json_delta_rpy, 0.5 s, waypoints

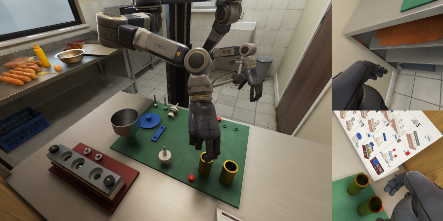R 657 -175 958, 0 0 -100, 98 -22 0, 53, tips 15 13 124, 23 81 125, 7 81 125, -10 40 66, -21 39 59. L 302 270 832, -9 0 -100, -100 0 9, 96, tips 15 12 123, 21 -106 124, 4 -106 125, -13 -107 122, -28 -104 102. Base. Camera 898 -341 1321, -76 17 -63, 26 96 -6

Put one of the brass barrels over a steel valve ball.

{"right": {"position": {"x": 7.5, "y": 4.9, "z": -52.3}, "rotation": {"roll": 0.1, "pitch": -0.4, "yaw": 0.5}, "thumb": {"thumb_x": 0.1, "thumb_y": -0.2, "thumb_z": 0.0}, "index": {"index_x": 0.0, "index_y": 0.2, "index_z": 0.0}, "middle": {"middle_x": 0.0, "middle_y": 0.1, "middle_z": 0.0}, "ring": {"ring_x": 0.0, "ring_y": 0.0, "ring_z": 0.1}, "little": {"little_x": 0.2, "little_y": -0.1, "little_z": -0.5}}, "left": {"position": {"x": -0.1, "y": -0.1, "z": 0.1}}}
